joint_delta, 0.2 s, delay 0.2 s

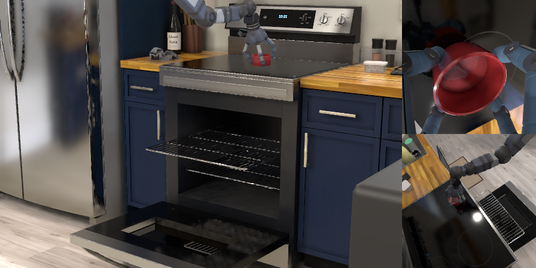R joints -2 44 60 -1 -82 46, 621 23 979, 38 2 -93, 68 -68 27, 80, tips 0 -48 146, 48 0 146, 0 48 146, -49 0 146. Torso joints 474. Base. Camera -1592 -2070 1342, 64 73 -23, 75 -66 0

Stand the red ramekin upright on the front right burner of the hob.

R499497505502497500486t500517497i473502493m499471493r530503492 B560495476
